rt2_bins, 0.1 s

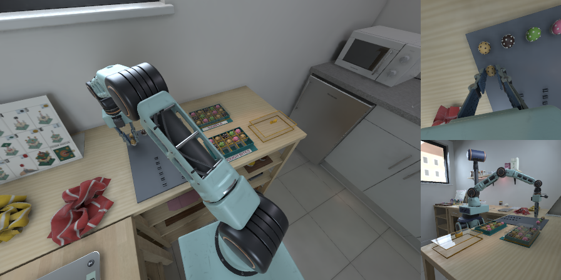R 602 290 55, 1 -1 -100, 10 -99 1, 27. Base. Camera -6 108 627, 62 -23 -75, -35 -93 0

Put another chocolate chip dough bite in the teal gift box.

0 123 119 139 128 128 128 208 128 128 128
